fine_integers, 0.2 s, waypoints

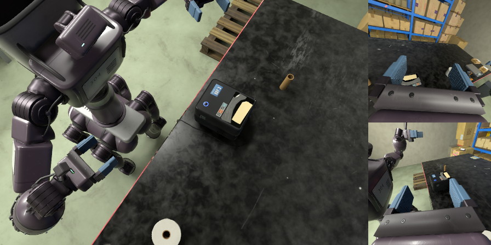R 432 -244 466, 19 98 -7, 98 -18 7, 82. L 462 291 544, 89 -46 -7, -45 -89 12, 94. Camera 721 -281 1140, -20 32 -93, 84 54 0
43227,-24373,46616,-13773,-12203,-13506,8157,46199,29068,54353,20111,-3630,18220,9400

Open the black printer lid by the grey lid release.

46357,-20017,44616,-14474,-12748,-14967,7157,46234,29107,54325,20110,-3629,18212,9400
